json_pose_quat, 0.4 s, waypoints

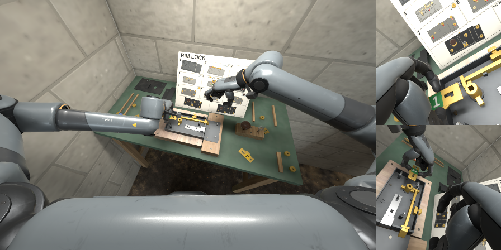R 505 -138 1044, 2 1 -100, 51 86 2, 26, tips 17 17 108, 27 75 109, 6 44 75, -13 40 66. L 512 92 935, 1 1 -100, -100 9 -1, 15, tips 17 -24 108, 26 -66 109, 6 -45 64, -13 -42 57. Base. Camera 121 -1 1452, 55 -1 -84, -1 -100 0
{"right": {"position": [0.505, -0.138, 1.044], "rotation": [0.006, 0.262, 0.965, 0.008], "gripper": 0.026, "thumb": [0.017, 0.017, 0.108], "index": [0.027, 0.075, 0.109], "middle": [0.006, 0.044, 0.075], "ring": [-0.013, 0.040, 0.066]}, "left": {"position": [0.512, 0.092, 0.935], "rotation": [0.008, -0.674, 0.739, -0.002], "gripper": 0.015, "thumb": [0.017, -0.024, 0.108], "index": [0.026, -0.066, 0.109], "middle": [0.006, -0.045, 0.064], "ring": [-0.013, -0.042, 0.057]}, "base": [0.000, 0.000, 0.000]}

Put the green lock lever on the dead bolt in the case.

{"right": {"middle": [0.006, 0.044, 0.074]}, "left": {"position": [0.484, 0.006, 0.932], "rotation": [0.007, -0.681, 0.733, -0.002], "gripper": 0.000, "thumb": [0.017, -0.028, 0.107], "index": [0.025, -0.060, 0.107], "ring": [-0.013, -0.041, 0.057]}}
